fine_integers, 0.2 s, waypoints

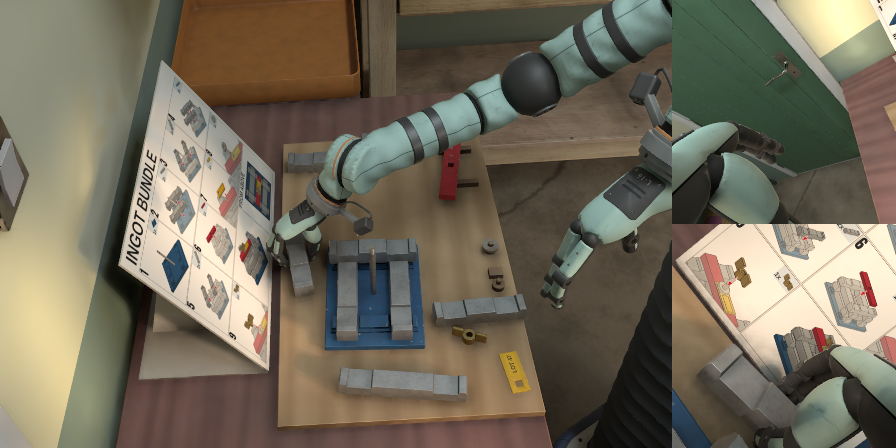R 559 -491 33, 2 -2 -100, 92 -39 3, 25, tips 12 20 104, 18 56 105, 3 57 105. L 469 -36 402, 0 0 -100, -100 0 0, 81, tips 13 10 103, 18 -89 104, 3 -90 105. Base. Camera 885 228 962, -33 -59 -74, -84 54 -5
55921,-49111,3269,25977,17175,174,2469,1231,1960,10430,1791,5647,10509,332,5731,10478,46915,-3587,40228,22211,-22212,-53,8060,1270,1030,10332,1783,-8902,10427,341,-8951,10525,0,0,0

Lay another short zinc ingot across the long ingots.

55930,-49205,6217,25962,17164,183,990,1470,4413,9614,1713,3993,9968,357,4873,10168,46868,-3543,40265,22205,-22207,-51,8060,1270,1030,10332,1783,-8902,10427,341,-8951,10525,-13,2,3
